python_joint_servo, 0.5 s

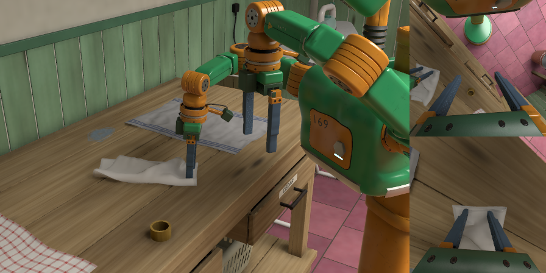R joints 100 84 -104 119 86 -84 64, 308 -307 864, 6 -2 -100, 48 88 1, 45. L joints 131 2 -89 82 131 -98 83, 277 -28 1063, 0 0 -100, 0 100 0, 80. Torso joints 747. Camera 718 715 1451, -37 -83 -41, -92 40 0
right.servo_j([1.743, 1.460, -1.811, 2.074, 1.500, -1.468, 1.114])
right.gripper.move(0.045)
left.servo_j([2.293, 0.037, -1.552, 1.423, 2.285, -1.707, 1.446])
left.gripper.move(0.080)
torso.move(0.747)

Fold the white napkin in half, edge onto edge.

right.servo_j([1.712, 1.267, -1.794, 2.085, 1.511, -1.469, 1.566])
left.servo_j([2.293, 0.036, -1.552, 1.419, 2.284, -1.708, 1.444])
